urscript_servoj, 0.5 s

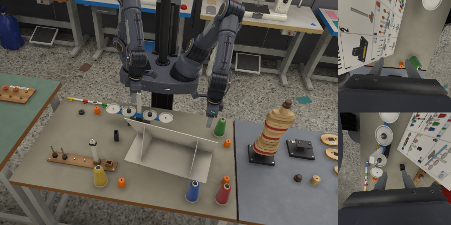R joints -59 36 -40 111 -5 49 96, 392 -84 247, 4 -13 -99, 94 35 0, 42. L joints 3 25 -6 100 -21 54 -86, 458 297 236, 0 0 -100, -100 0 0, 60. Torso joints 569. Base. Camera 1326 177 1099, -71 -6 -70, -14 99 6
servoj([-1.0348, 0.6208, -0.6964, 1.9421, -0.0951, 0.8532, 1.6772]) # right
rq_move(157) # right
servoj([0.0523, 0.4427, -0.1086, 1.7396, -0.3731, 0.9405, -1.5067]) # left
rq_move(117) # left
set_torso([0.569])
set_base([0.000, 0.000, 0.0000])

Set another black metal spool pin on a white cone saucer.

servoj([-0.5598, 0.5919, -0.4583, 1.8779, -0.2351, 0.7098, 0.7877]) # right
servoj([0.0519, 0.4420, -0.1088, 1.7404, -0.3735, 0.9407, -1.5062]) # left
set_base([0.000, 0.000, -0.0001])
